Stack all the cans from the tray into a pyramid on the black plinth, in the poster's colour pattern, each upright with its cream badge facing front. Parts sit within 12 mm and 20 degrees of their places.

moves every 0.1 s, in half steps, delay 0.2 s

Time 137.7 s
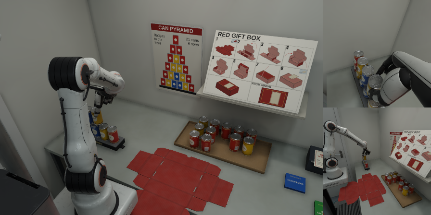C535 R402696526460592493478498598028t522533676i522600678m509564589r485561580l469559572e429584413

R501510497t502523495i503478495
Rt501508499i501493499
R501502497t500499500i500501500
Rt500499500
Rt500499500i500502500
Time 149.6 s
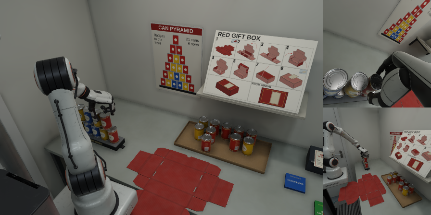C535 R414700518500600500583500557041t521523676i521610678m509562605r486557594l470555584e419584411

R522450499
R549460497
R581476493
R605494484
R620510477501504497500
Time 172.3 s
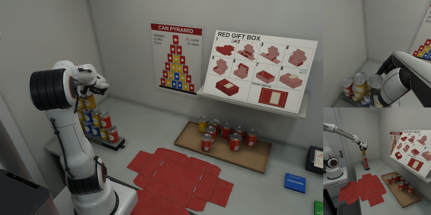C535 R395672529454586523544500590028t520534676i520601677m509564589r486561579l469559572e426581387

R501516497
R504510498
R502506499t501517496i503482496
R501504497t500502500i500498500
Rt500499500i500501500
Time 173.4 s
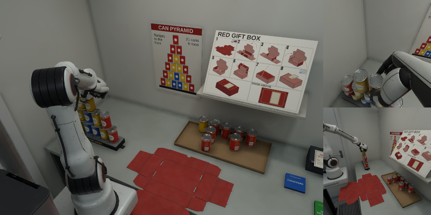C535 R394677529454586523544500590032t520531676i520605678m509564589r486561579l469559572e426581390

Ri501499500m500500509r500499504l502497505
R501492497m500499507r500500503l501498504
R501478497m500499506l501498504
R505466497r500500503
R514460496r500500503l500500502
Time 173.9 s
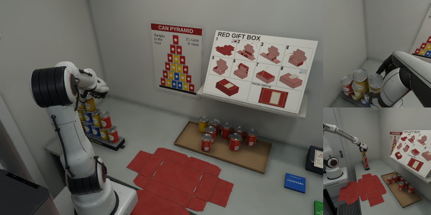C535 R394677529454586523544500590042t521523676i521610678m509562602r486558588l470555580e426581390

R534462488500502500500r500500503
R564470476500504500500r500500503l500501502
R591478468501510502500
R611490463502516504500
R621502461501518502500
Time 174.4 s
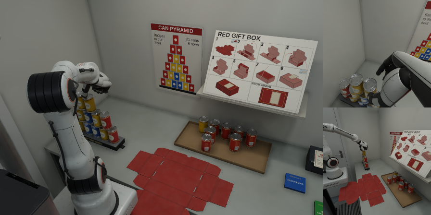C535 R402668527454586524545499589041t521523676i521610678m509562605r486558593l470555584e426581383

R623510460501520502500
R622516463501522502500
R623524462501524502500
R622528464501524502500
R622532464500524500500
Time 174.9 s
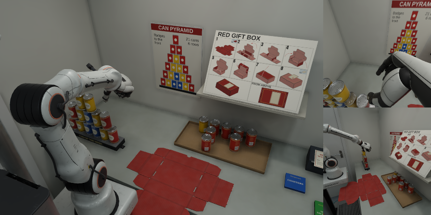C535 R433668517456583533560500580041t521523676i521610678m509562605r486558594l470555585e421583373

R622536467500526500500
R622538467502526499500
R622540467502526499500
R620538468503526501500
R621540470503526501500
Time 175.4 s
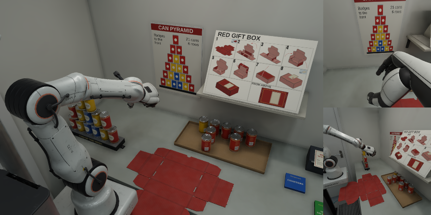C535 R466676509462581544576500565041t521523676i521610678m509562605r486558594l470555585e417582378

R620540472502526499500
R620540474502528499500
R619540475502528499500
R619540475502528499500
R619540475502528499500
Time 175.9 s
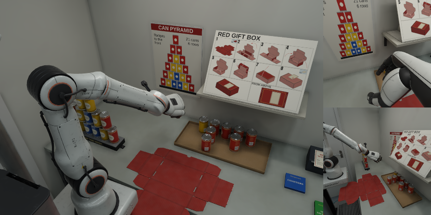C535 R499686502472579554589500546041t521523676i521610678m509562605r486558594l470555585e426581391

R618538478502528499500
R617538480504528498500
R618538482504528498500
R619538481504528498500
R617538485504528498500
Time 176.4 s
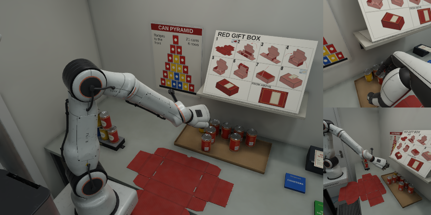C535 R531697496484577562597500525041t521523676i521610678m509562605r486558594l470555585e445584403

R618540487504528498500
R618542488504528498500
R617544489503526496500
R608542491503524496500
R592540494501522497500
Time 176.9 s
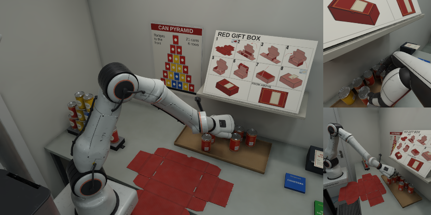C535 R561707493496575566600501504041t521523676i521610678m509562605r486558594l470555585e466593411

R567534497501516497500
R537528498501510497500
R515516499
R503506501
hold
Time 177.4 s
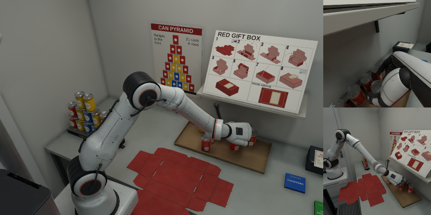C535 R586718492508573568599500488041t521523676i521610678m509562605r486558594l470555585e480604416

hold
hold
hold
R495498498
hold
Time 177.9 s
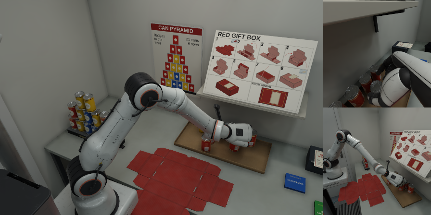C535 R587719492509573568599500487041t521523676i521610678m509562605r486558594l470555585e480605417

hold
hold
R497510499
R496522497
R496528497
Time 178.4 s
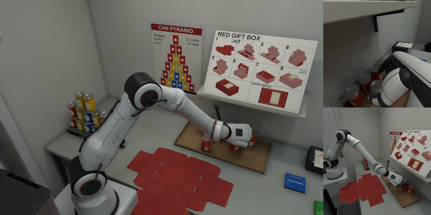C535 R586720492509573568599500487041t521523676i521610678m509562605r486558594l470555585e480605417

R499528498t500504500i500498500
R499528498500500500500t500509500i500492500
R496528497t500512500i500489500
R497516499t500503500i500497500
Rt501511498i501489498m500500497r500500497l501501497
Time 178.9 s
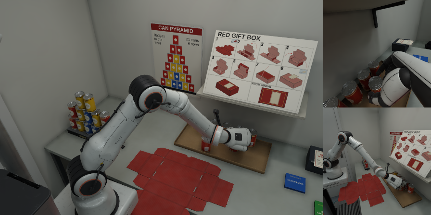C535 R586727492509573567599500487036t521527676i521607678m509562605r486558594l470555585e484608419

Rt502522495i503478495m500499495r500500496l501501496
Rt503530492i504471492r500500496
Rm500500495r500500496l501501496
Rt502531492i503469492m500500495r500500496
Rr500500496l501501497
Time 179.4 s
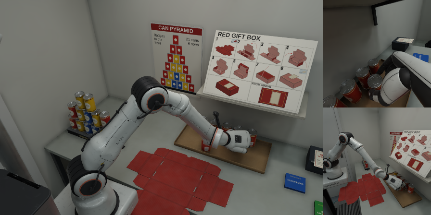C535 R586730492509573567599500487027t521533676i522601678m509561601r486558591l470556581e485610419

Rm500500496r500501496l500501497
R496496497m500500496r500501496l500501497
R496484497
R498466496t503529492i504471492m500501497r499501496l500501497
R497438493
